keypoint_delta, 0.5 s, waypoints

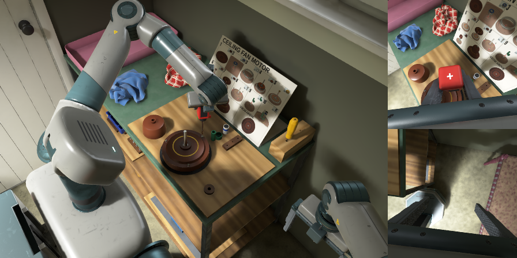R 298 830 301, 0 100 0, 62 0 -79, 128. L 32 853 834, -9 82 57, 99 0 15, 42. Base. Camera 1075, 0 76 64, 100 0 0

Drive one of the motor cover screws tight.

R500500500500500500500500500 L500522502491499498511499501
